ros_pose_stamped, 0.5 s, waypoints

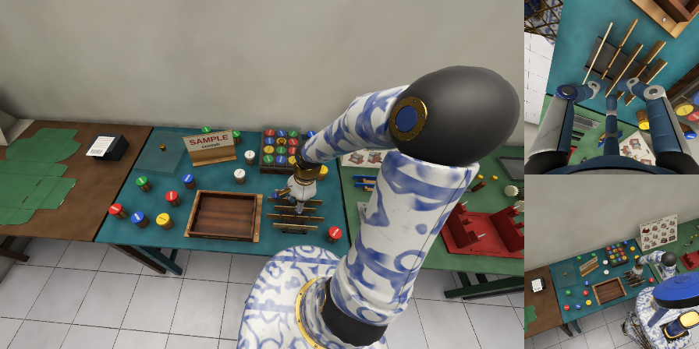R 375 65 136, 1 0 -100, 100 0 1, 19, tips 0 -18 147, 15 9 146, -16 9 147. Base. Camera 13 156 795, 58 5 -81, 8 -100 0
pose: {position: {x: 0.3751, y: 0.0650, z: 0.1358}, orientation: {x: 0.705, y: 0.709, z: 0.001, w: 0.004}}
gripper: {position: 0.0194}
thumb: {thumb_x: 0.0000, thumb_y: -0.0178, thumb_z: 0.1466}
index: {index_x: 0.0151, index_y: 0.0088, index_z: 0.1465}
middle: {middle_x: -0.0156, middle_y: 0.0087, middle_z: 0.1465}
base: {forward: 0.0000, left: 0.0000, turn_left: 0.000}

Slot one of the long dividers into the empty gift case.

pose: {position: {x: 0.3736, y: 0.0611, z: 0.0619}, orientation: {x: 0.705, y: 0.709, z: 0.001, w: 0.001}}
thumb: {thumb_x: 0.0000, thumb_y: -0.0176, thumb_z: 0.1466}
index: {index_x: 0.0147, index_y: 0.0089, index_z: 0.1466}
middle: {middle_x: -0.0154, middle_y: 0.0089, middle_z: 0.1466}
base: {forward: 0.0001, left: -0.0001, turn_left: 0.000}
